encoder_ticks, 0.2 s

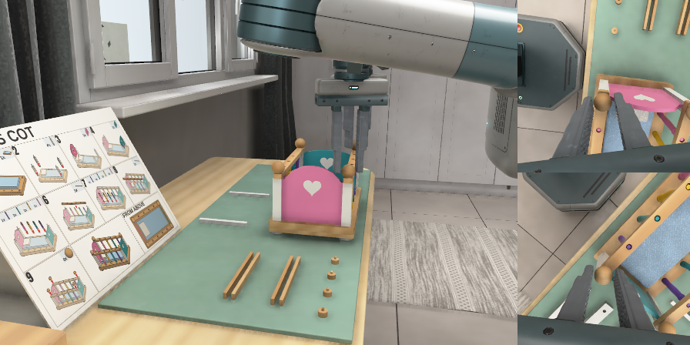R joints 101 46 -91 139 -80 89 148, 401 -189 160, -1 0 -100, 82 57 -1, 31. L joints 99 28 -89 134 100 -89 -149, 401 81 162, -1 0 -100, 96 27 -1, 31. Torso joints 580. Base. Camera 343 985 374, 25 -94 -24, -97 -25 0
3199,2573,1014,3635,1143,3061,3735,31,3180,2370,1041,3571,3189,1041,356,31,580,0,0,2048

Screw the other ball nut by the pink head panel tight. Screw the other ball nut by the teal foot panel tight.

3183,2571,1032,3636,1141,3074,3321,34,3211,2373,1012,3571,3199,1071,774,34,580,0,0,2048
